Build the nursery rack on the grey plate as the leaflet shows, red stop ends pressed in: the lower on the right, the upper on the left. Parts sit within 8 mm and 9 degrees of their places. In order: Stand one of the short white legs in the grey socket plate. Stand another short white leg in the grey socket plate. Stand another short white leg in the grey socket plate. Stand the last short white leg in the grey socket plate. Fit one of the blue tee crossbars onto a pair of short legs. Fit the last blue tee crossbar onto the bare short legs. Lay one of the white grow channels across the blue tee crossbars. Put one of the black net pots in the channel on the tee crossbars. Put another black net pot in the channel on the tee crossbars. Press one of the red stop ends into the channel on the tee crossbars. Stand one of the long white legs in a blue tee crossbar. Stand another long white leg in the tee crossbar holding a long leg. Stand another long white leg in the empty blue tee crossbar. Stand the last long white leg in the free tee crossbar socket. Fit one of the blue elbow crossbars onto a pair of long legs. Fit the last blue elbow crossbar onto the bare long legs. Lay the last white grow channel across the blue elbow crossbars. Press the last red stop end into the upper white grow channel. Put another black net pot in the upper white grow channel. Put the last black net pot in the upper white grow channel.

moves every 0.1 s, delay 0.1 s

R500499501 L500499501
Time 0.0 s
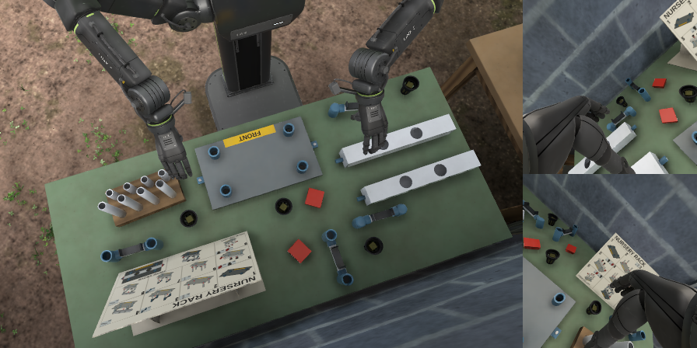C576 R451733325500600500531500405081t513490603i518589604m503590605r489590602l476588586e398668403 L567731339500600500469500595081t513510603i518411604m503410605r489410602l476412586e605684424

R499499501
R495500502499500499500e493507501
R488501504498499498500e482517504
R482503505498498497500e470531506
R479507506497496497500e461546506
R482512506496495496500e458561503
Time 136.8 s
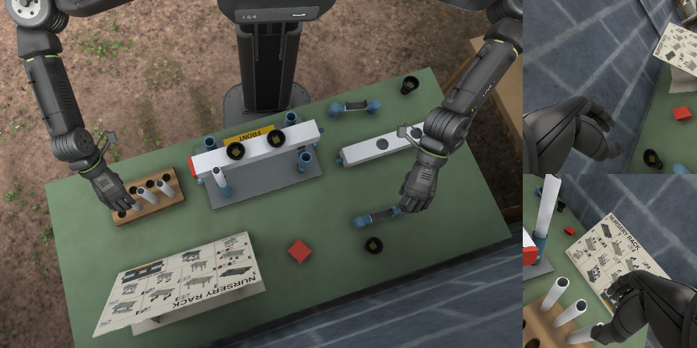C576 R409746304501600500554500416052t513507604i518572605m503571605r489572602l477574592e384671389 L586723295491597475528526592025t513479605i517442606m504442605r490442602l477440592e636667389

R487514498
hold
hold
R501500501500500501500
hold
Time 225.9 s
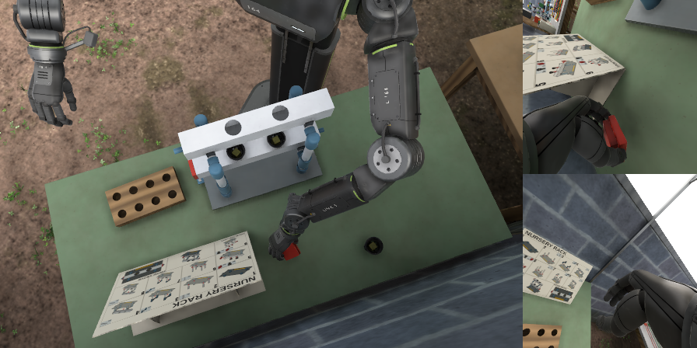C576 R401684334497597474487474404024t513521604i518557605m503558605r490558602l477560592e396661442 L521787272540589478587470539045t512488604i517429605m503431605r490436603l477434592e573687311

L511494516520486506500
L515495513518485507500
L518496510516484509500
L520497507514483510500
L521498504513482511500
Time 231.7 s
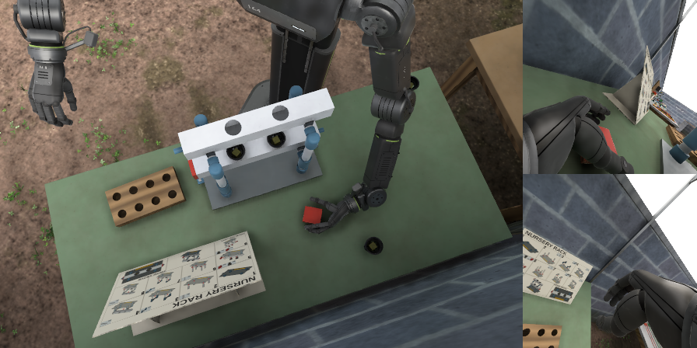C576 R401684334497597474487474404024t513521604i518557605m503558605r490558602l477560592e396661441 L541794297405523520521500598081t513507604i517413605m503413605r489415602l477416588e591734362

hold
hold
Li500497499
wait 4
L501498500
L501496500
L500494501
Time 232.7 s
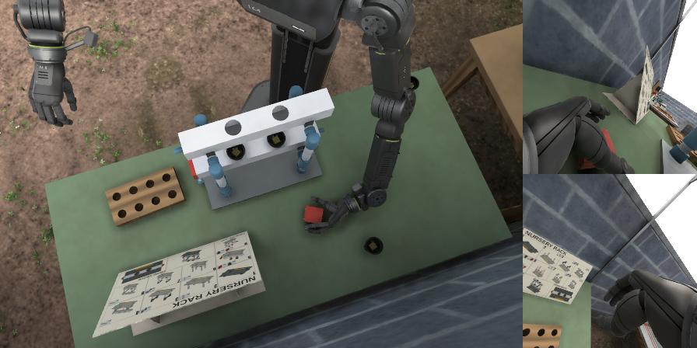C576 R401684334497597474487474404024t513521604i518557605m503558605r490558602l477560592e396661441 L541794297405523520521500598081t513508604i517414605m503412605r489412602l477414586e591734362

L500490501
L500485501
L501479501
L501475500
L501477500
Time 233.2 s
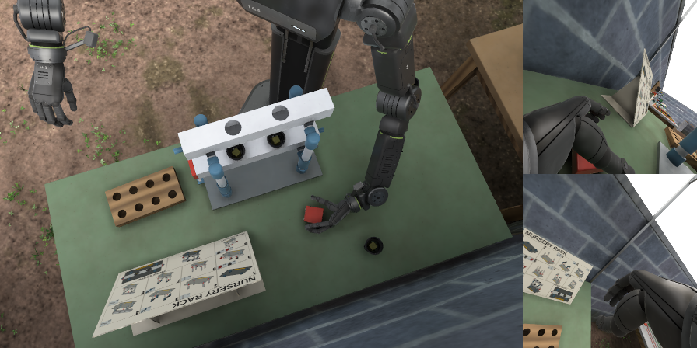C576 R401684334497597474487474404024t513521604i518557605m503558605r490558602l477560592e396661441 L540789297405523520521500598081t513508604i517414605m503412605r489412602l477414586e595733365

L501485501
hold
hold
L500499500
hold
hold
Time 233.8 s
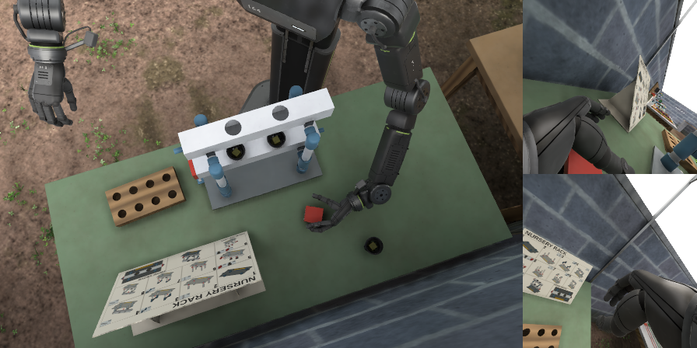C576 R401684334497597474487474404024t513521604i518557605m503558605r490558602l477560592e396661441 L541783297405523520521500598081t513508604i517414605m503412605r489412602l477414586e600732368

L500498501498502499500
L501497500495505497500
L501496499492509495500
L501496498490512493500
L501498498488515492500
L502500498487516491500
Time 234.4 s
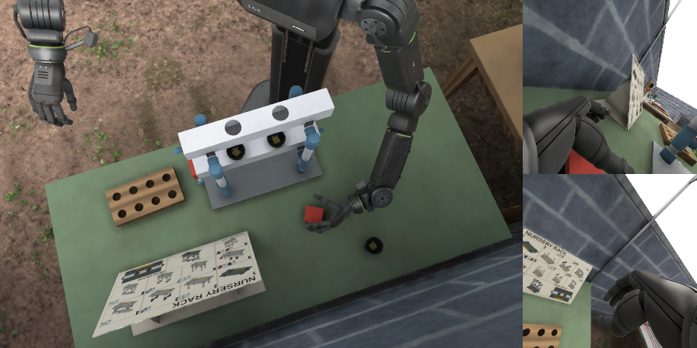C576 R401684334497597474487474404024t513521604i518557605m503558605r490558602l477560592e396661441 L541783296408529526529506595081t513508604i517414605m503412605r489412602l477414586e601731365

L502502498486516491500
L502502498485517490500
L501502499485517490500
L501502499486517490500
L501502499486517490500
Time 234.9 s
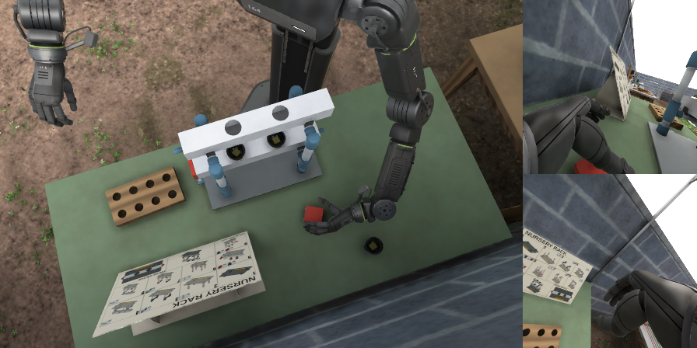C576 R401684334497597474487474404024t513521604i518557605m503558605r490558602l477560592e396661441 L541784296421547539552519583081t513509604i517414605m503412605r489412602l477414586e600728357

L502502499486517490500
L501502499485517490500
L502502500486517491500
L502502501486516491500
L502502502486516491500
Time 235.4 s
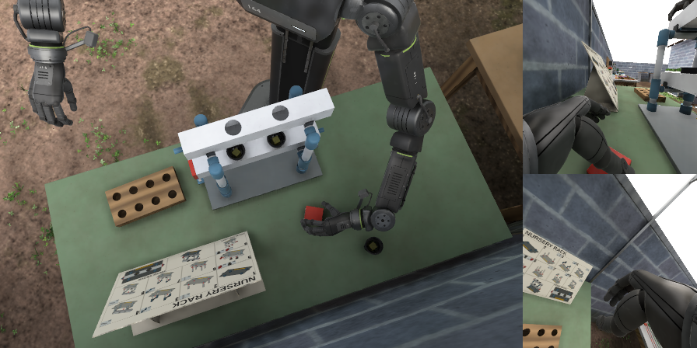C576 R401684334497597474487474404024t513521604i518557605m503558605r490558602l477560592e396661441 L542786295439566544573525563081t513509604i517414605m503412605r489412602l477414586e598725350

L501501502485517490500
L501501502485517490500
L501501503486517490500
L500502503486517491500
L500502503486517491500
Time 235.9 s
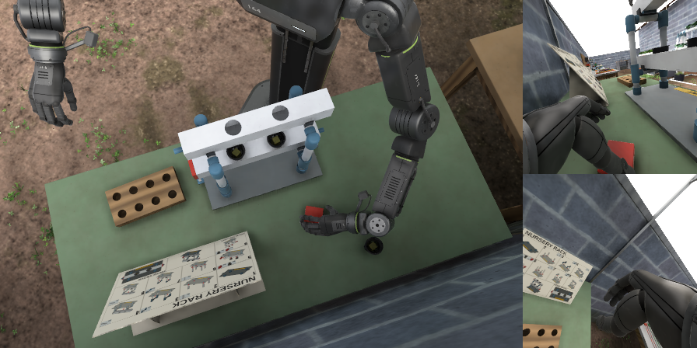C576 R401684334497597474487474404024t513521604i518557605m503558605r490558602l477560592e396661441 L543787296460582541589524538081t513509604i517414605m503412605r489412602l477414586e599723346

L500502503486517490500
L500502503486516490500
L499502503486516490500
L499503503485516491500
L499503503485517491500
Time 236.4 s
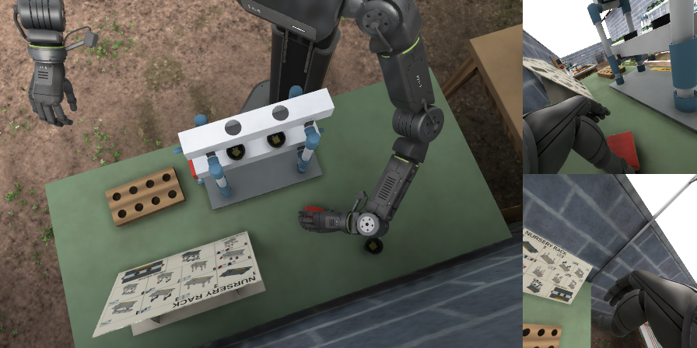C576 R401684334497597474487474404024t513521604i518557605m503558605r490558602l477560592e396661441 L544789296482594530598516511081t513509604i517414605m503412605r489412602l477414586e601720344

L499503503486516491500
L499503502488515492500
L500504502490512493500
L500505502493509495500
hold
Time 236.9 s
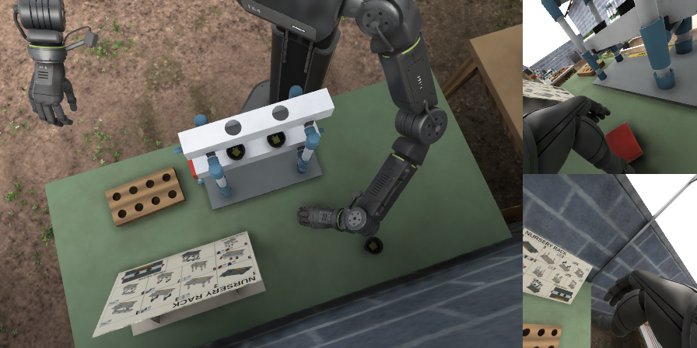C576 R401684334497597474487474404024t513521604i518557605m503558605r490558602l477560592e396661441 L544791297498599514599503487081t513509604i517414605m503412605r489412602l477414586e601719343

hold
hold
hold
L500506500
L500512500
L500516500
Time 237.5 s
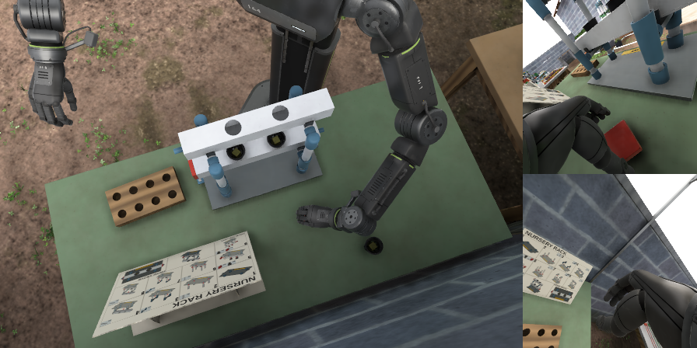C576 R401684334497597474487474404024t513521604i518557605m503558605r490558602l477560592e396661441 L544792297501599510598500482081t513509604i517414605m503412605r489412602l477414586e601719343

L500516501
L500511501499500499500
hold
hold
L501500501
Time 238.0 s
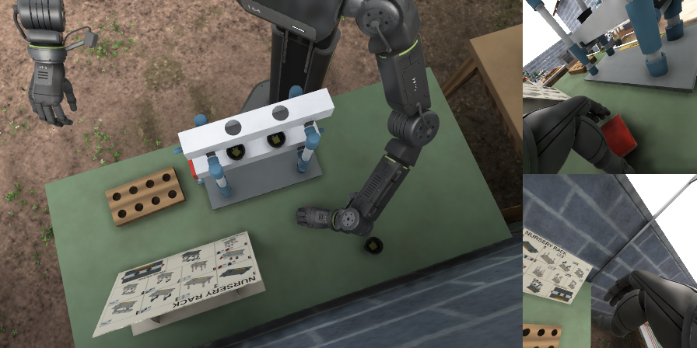C576 R401684334497597474487474404024t513521604i518557605m503558605r490558602l477560592e396661441 L544798297502599510598500482081t513509604i517414605m503412605r489412602l477414586e597721343

hold
hold
L500500500t500491501i500504500m501505500r500506500l500502501
L500501500t500485501i500510500m501511500r500512500l500507503
Lt500486501i500510500m500512500r500512500l500507504
Lt500488500m500512500r500512500l500506503
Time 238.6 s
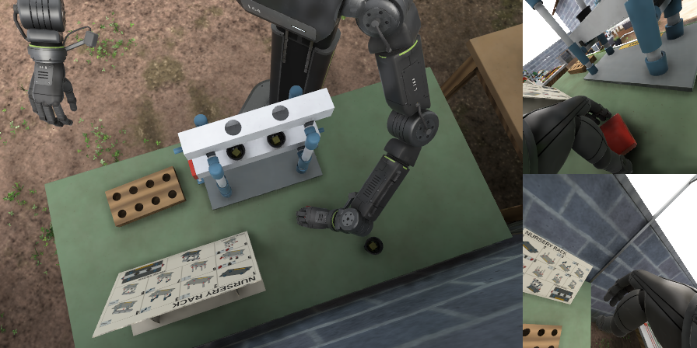C576 R401684334497597474487474404024t513521604i518557605m503558605r490558602l477560592e396661441 L544798296502599510598500482065t513498605i517422607m504419605r490420602l477418588e597721343

Lt500495500i500507499m500512500r500512500l500508503
L501498501500500501500t500494500i500510500m500507500r500505500l500510502
L501490501501499501500t500494500i501500500m500499500r501500500l500506501
L500480499502498502500t500483498i500501500m500499499r500501500e510492497
L497468494505495503500t501475496i500504500m500501499r500501500e510488493
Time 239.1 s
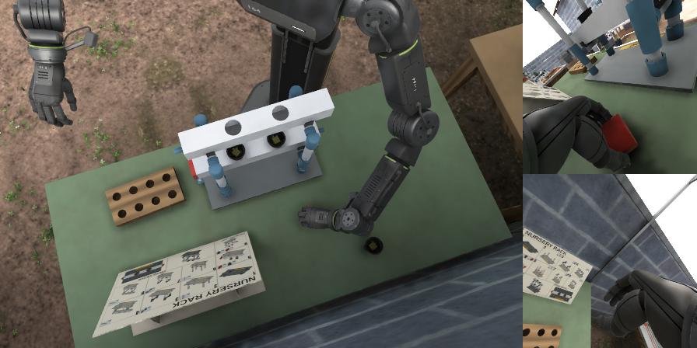C576 R401684334497597474487474404024t513521604i518557605m503558605r490558602l477560592e396661441 L544797296501599510598500483053t513493605i518428606m503428606r490428602l477429592e597721343

L494458487508493506500t500477496i500509500m500506499
L491450480511490508500i500512499m500508499l500501500
L489446476512488509500i500513499m500509499
L487444474513488509500e496486481
L486444474513488509500i500512500e496482479
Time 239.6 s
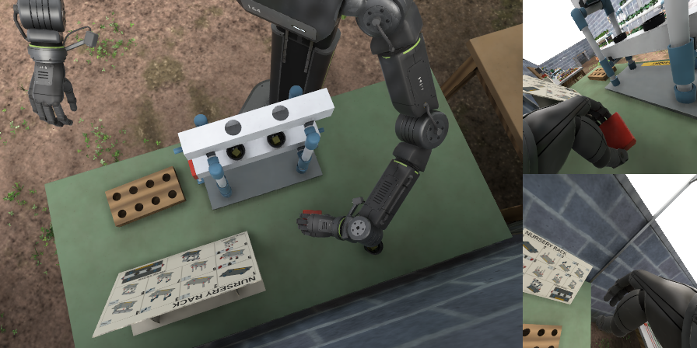C576 R401684334497597474487474404024t513521604i518557605m503558605r490558602l477560592e396661441 L540778290491597523599511496051t513490604i518426605m503427605r489427602l477429592e600716339

L487448475512489509500e497479478
L488454477511489508500e496482481
L491469482509491507500e493489485
L494483487507494505500
L496494493
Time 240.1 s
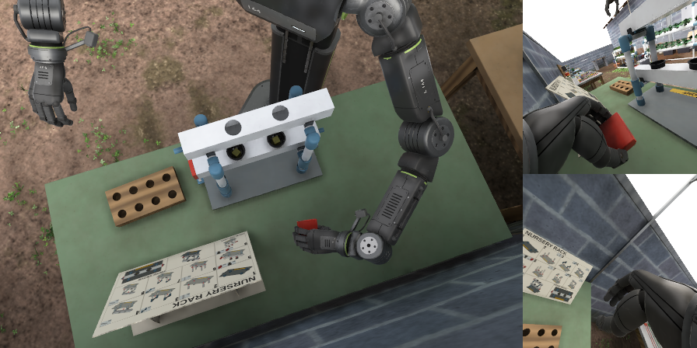C576 R401684334497597474487474404024t513521604i518557605m503558605r490558602l477560592e396661441 L534760280476590535597521513051t513490604i518426605m503427605r489427602l477430592e599709331

L498498497
hold
hold
Lt499478496
hold
B498498503
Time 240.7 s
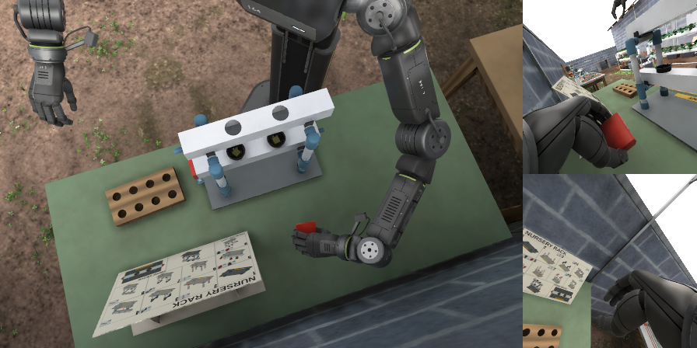C576 R401684334497597474487474404024t513521604i518557605m503558605r490558602l477560592e396661441 L534759279473589537596522516051t513490604i518426605m503427605r489427602l477430592e597709329

B493491513
B486480527
B480469541
L498496506499499500500 B474460552
B470453561
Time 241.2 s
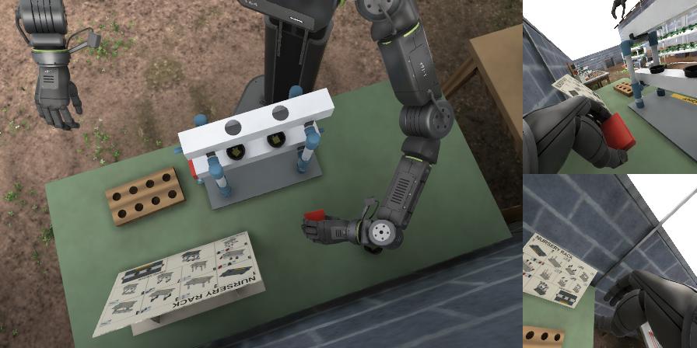C576 R405684333499597474496474403024t513521604i518557605m503558605r490558602l477560592e390661441 L542759290470589535594522524051t513490604i518427605m503427605r489427602l477430592e600709343

B467448568
B465445572
B465445572
B467447569
B470452563
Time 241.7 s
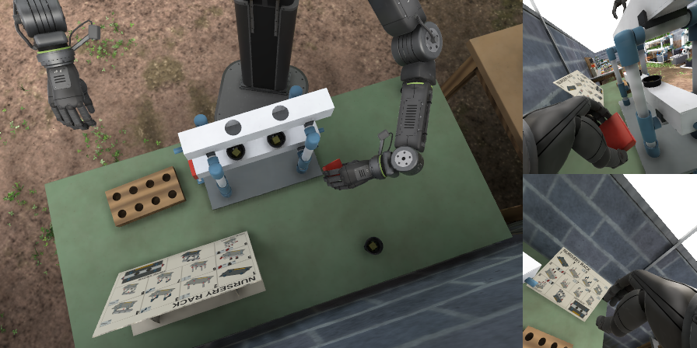C576 R413684333506597475521474406024t513521604i518557605m503558605r490558602l477560592e373661433 L556759327462589525585523548051t513490604i518427605m503427605r489427602l477430592e599709391

B473459555
B478467544
B485477531
B492488517
hold
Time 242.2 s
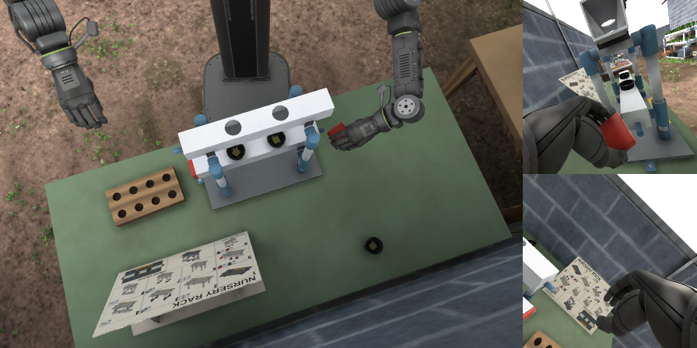C576 R417684334510596476536474410024t513521604i518557605m503558605r490558602l477560592e361661424 L560758351459589518576522562051t513490604i518427605m503427605r489427602l477430592e591709425

hold
hold
hold
hold
hold
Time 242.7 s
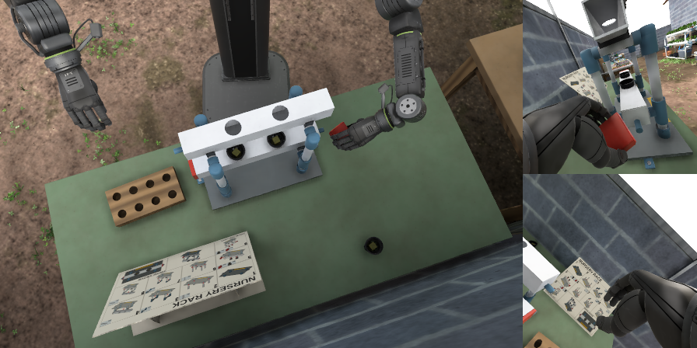C576 R419684333510597476536474411024t513521604i518557605m503558605r490558602l477560592e361661424 L561759351458589518575523562051t513490604i518427605m503427605r489427602l477430592e591709427

hold
hold
hold
hold
hold
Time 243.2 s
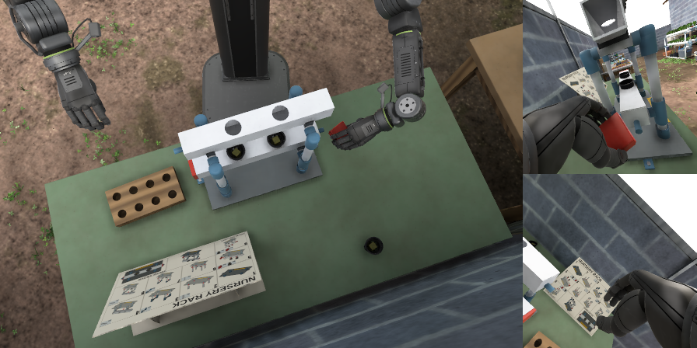C576 R419684333510597476536474411024t513521604i518557605m503558605r490558602l477560592e361661424 L561759351458589518575522562051t513490604i518427605m503427605r489427602l477430592e591709427

hold
R502500499502500497500 L500490501501498503500i499511499m501508499r501504500
R505502497503499493500 L501481501502495506500
R509508494506499488500 L502470501504492509500
R510514493508498484500 L502464502506489512500
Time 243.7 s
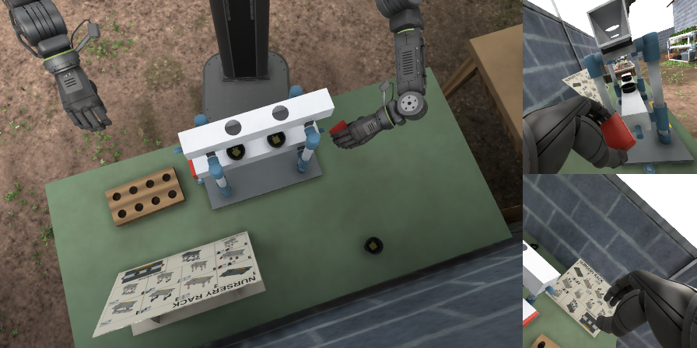C576 R420685333515597478536474410024t513521604i518557605m503558605r490558602l477560592e361661423 L561755351454587518572524565051t513490604i517427605m504427605r490427602l477430592e592708428

R510519492510498481500 L501462502507487515500
R510521492510498480500 L501463503508486517500
R510522491511498479500 L499466504508485518500
R510522492511498479500 L498470507508485518500
R510521492511498478500 L498474510508485518500
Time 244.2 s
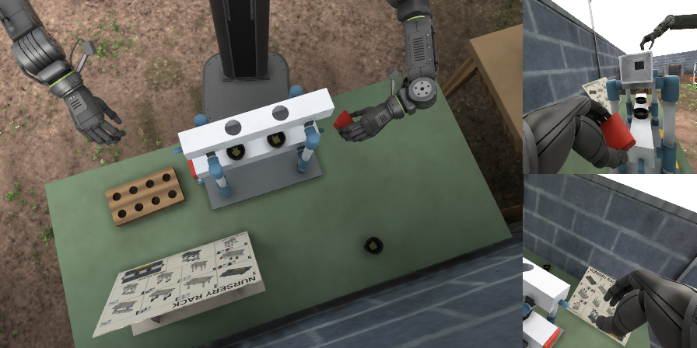C576 R425693329541591493532479408024t513521604i518557605m503558605r490558602l477560592e363665419 L560740352434573516552530580051t513490604i517427605m504427605r490427602l477430592e596706434

R510520492511498478500 L500476513508485518500e511496527
R509520493511498479500 L503478513508485518500e510495528
R509521494511498479500 L505479513508485518500e509495528
R508521494511498479500 L506481512508485518500e506499527
R508522494511498478500 L506482512508485518500e501505528
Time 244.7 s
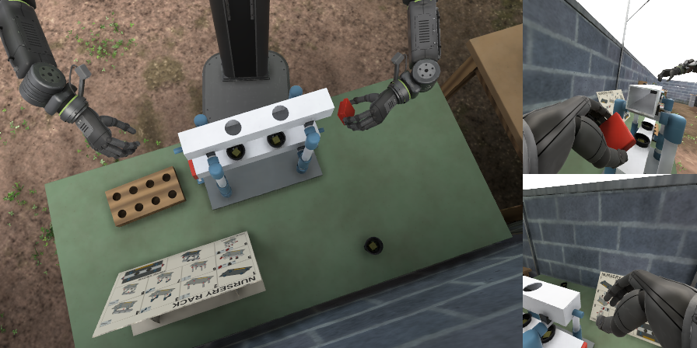C576 R430701326567574509530485406024t513521604i518557605m503558605r490558602l477560592e366672414 L561730356415552506525530592051t513490604i517427605m504427605r490427602l477430592e601705446

R507522495511498478500 L505482511508485518500e495512529
R508521495511498478500 L502482511508485518500e492514529
R508520496511499479500e518534489 L499483510507485518500e489517529
R508520496511498479500e522539490 L496484509507485518500e489515528
R509520497511498479500e525541490 L493485508507485518500
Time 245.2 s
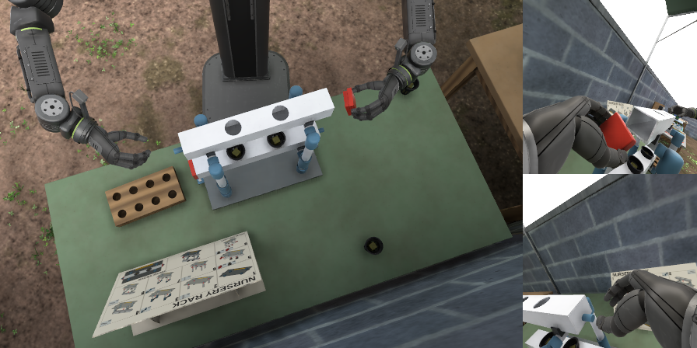C576 R434709324586547521529491405024t513521604i518557605m503558605r490558602l477560592e372683409 L562722359405529491497522598051t513490604i517427605m504427605r490427602l477430592e600708458

R511519498511498478500e527540493 L490487506508485518500
R513517500511498478500e529539493 L488491504508486517500e490510520
R514514501511498479500e530537495 L486494502507487516500e487513516
R517511503511498480500e528533497 L484496500505490512500e488513509
R519508505509499482500e524529500 L482498498503493508500e492509503
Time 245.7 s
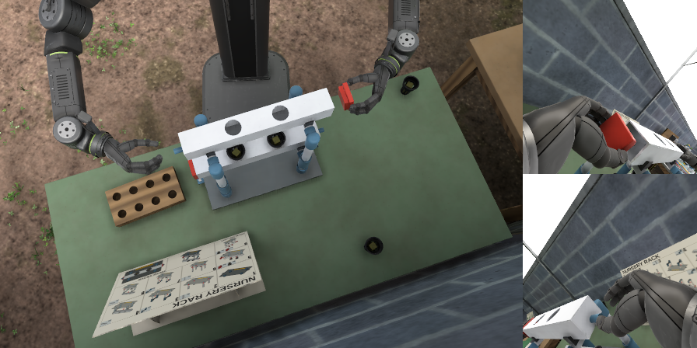C576 R439716323594515529530497405024t513521604i518557605m503558605r490558602l477560592e383699406 L557717360404508473473507596051t513490604i517427605m504427605r490427602l477430592e596712468

R522505508506499488500e518524504 L486498498
R523502509e512519506
R517500507501500498500
R509499504
R503498502
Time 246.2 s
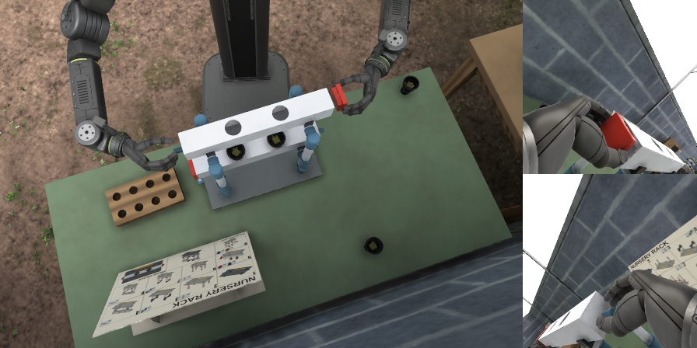C576 R447717326595500531531500405024t513521604i518557605m503558605r490558602l477560592e389709407 L553716359405503469469504595051t513490604i517427605m504427605r490427602l477430592e594715469

hold
hold
hold
R502500500 L497501500501502500500t501466491i500518499m501511499r500505499
R504501500500499501500 L494502499502503500500t504453481i500527496m501516497r500507499
R505501500 L492501498t504452480r500508499
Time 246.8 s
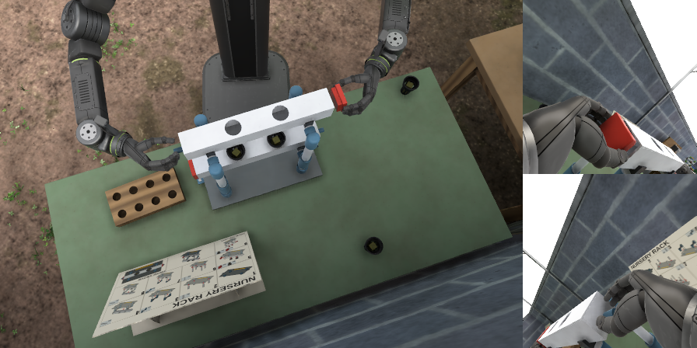C576 R448717325595500531531500405024t513521604i518557605m503558605r490558602l477560592e390710408 L553717359405504470470504595050t512490604i517427605m504427605r490427602l477430592e594715469

R504500500 L491500498t505451479i500529495m500518497l500502500
R502499501500500500500 L492497498
R501499502 L494496500500500501500
R501499502 L494498500499500503500
R501499502 L494500500498500506500
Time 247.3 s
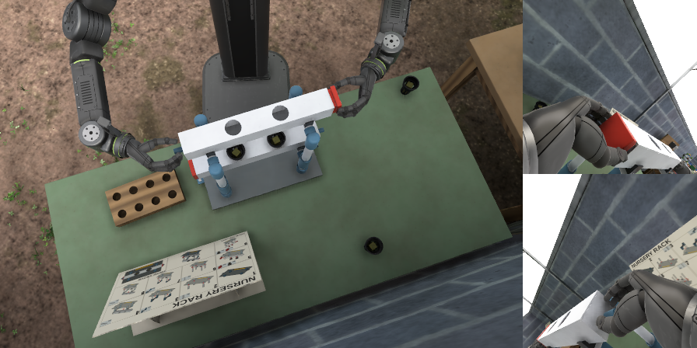C576 R450717325595500531531500405024t513521604i518557605m503558605r490558602l477560592e390710407 L550716358404503471471502596050t513489605i518427605m504427605r489427602l477431592e595714467

R501499502 L494503499497500509500
R501499502 L493503499496500510500
R502499502 L492503498497500508500
R503499503 L491501498498500505500
R505499503 L491500498
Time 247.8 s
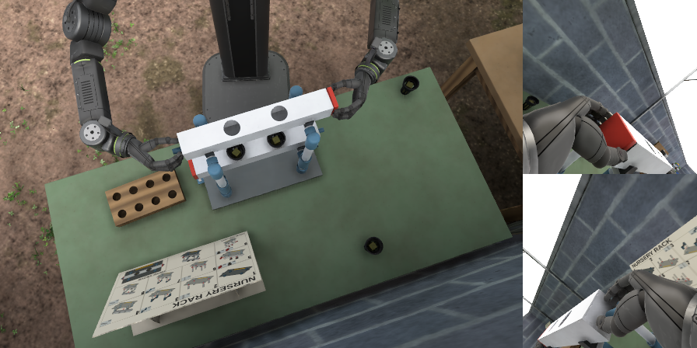C576 R451717325595500531531500405024t513521604i518557605m503558605r490558602l477560592e390710407 L547717357405491471471503596050t513489605i518427605m504427605r489427602l477431592e588722466

R505500503 L490500499
R507500504 L489499499
R509500505i500501501 L488499499
R511500505t500501500 L487499499t505451478i499528495m500517497
R512500505t501508499i500498500m500499500 L486499499
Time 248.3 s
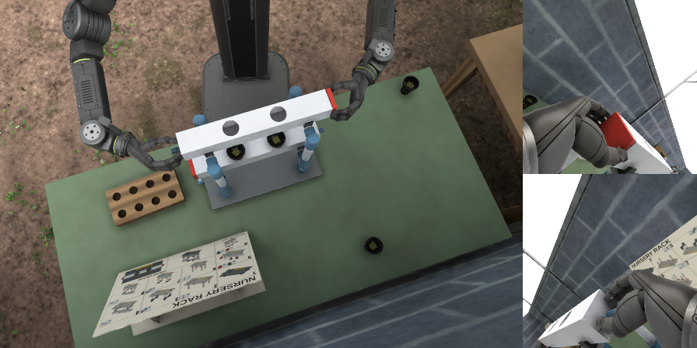C576 R450717325595500531531500405024t512520604i518557605m503557605r490558602l477560592e390710407 L546717356405490471470503595050t513489605i518427605m504427605r490427602l477431592e586723466

R513500506t501514497i500495499m500497499 L486499499
R514500506t502518495i500493498m500496499 L486499499
Rt502516496 L486499499
Rt501507498i500497500
Rt500497501i500502502m500504502
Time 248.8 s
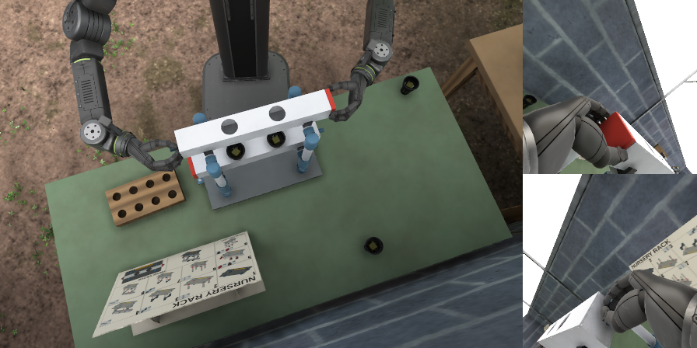C576 R450717325595500530530500405001t514536600i518549601m504550602r490557601l477560592e390710408 L545717356405490470470503595049t514489605i517427605m504427605r490427601l477431592e586723465

Rt499493503i500504503m500506503
Rt499491503i500505503
Rt499490503i500506503m500507503
R513501507t499489503i500507503
R514501507 L486499499
R515500508t499490503i500507503
Rt499490503
hold
Ri500507503
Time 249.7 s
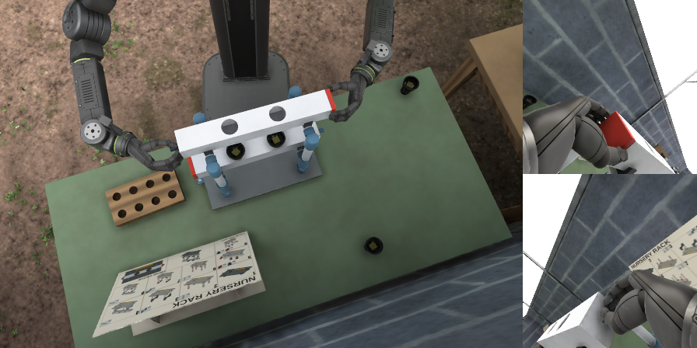C576 R451717325596500530530500404006t514532601i518550602m504551602r490558602l477560592e390710408 L545717356405490470470503595049t514489605i517427605m504427605r490427601l477431592e586723465

Rt499491503
hold
R514500507t499493503i500506503 L487499500
R510500505t500494503i500505503 L490499501
R506500504t500495503 L494499502
R501500502 L497499503
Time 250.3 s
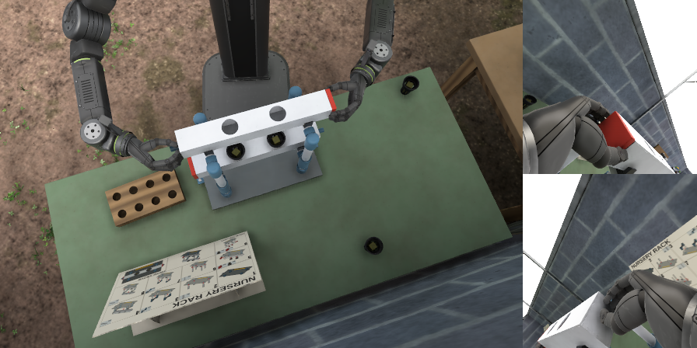C576 R450717325595500530530500405008t513531601i518551602m504553603r490558602l477560592e390710408 L545717356405490470470503595049t514489605i517427605m504427605r490427601l477431592e586723465

R496500501t500494502 L500499504
R491500499i500505502 L502499504
R487500497t499495501 L504499504
R484499496t499495501i500503501m500501501 L506499503
R484499496i500502500 L506499503
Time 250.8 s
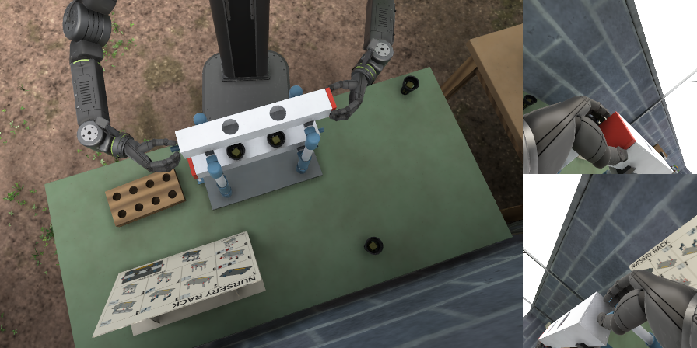C576 R448717325595500531531500405019t513525604i518556605m504557605r490558602l477560592e391710407 L546717357405490471470503595050t513489605i517427605m503427605r489427602l477431592e586723466

R488499498
Rt500499500
L501500502
hold
hold
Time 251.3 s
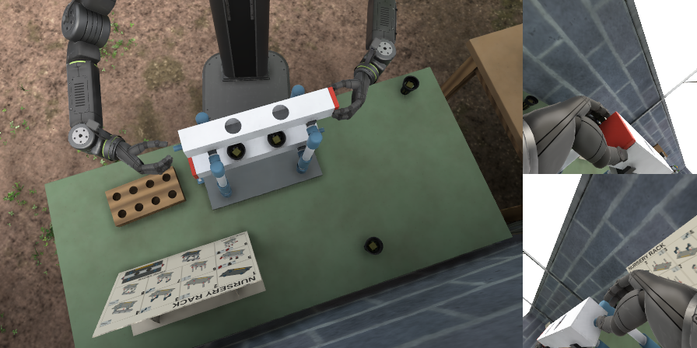C576 R444717323595500531531500405024t512521605i518558605m504557606r490558602l477560592e391708405 L547717357405490471470503595050t514489605i517427605m503427605r489427602l477431592e586723467

hold
R493499498 L501500502t503461486i500521497m500513498r500506500
R486498496 Lt501486498i500507500m500504500r500502500
R481494494 L502499502t500501500i500499500m500499500r500499500l500499500
R481491495 L503499502t500501500i500499500m500499500r500499500l500498500
R486496497 L510499504t500501500i500498500m500498500r500498500l500497500
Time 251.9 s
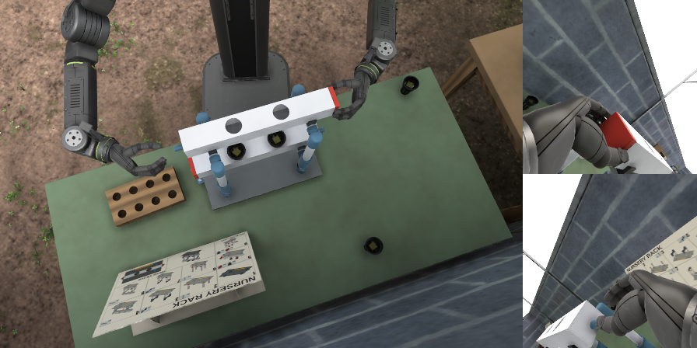C576 R439716322595500531531500405024t512521605i518558605m504557606r490558602l477560592e391707404 L547717357405490471471503596053t514491605i517426605m503426605r489426602l477431592e586723467

R491503499 L517501508501501498500t500501500i500498500m500498500r500497500l500497500e509491505
R496506501 L526506512503500493500t500504499i500495500m500495500r500494500l500495500
R499504501 L532512516504500486500t500512499i500490500m500490500r500490500l500492498
L535517520506500482500t499513499i500491500m500488500r500489500l500491497
L536521522507500479500t499509500i500493499m500493500r500494500
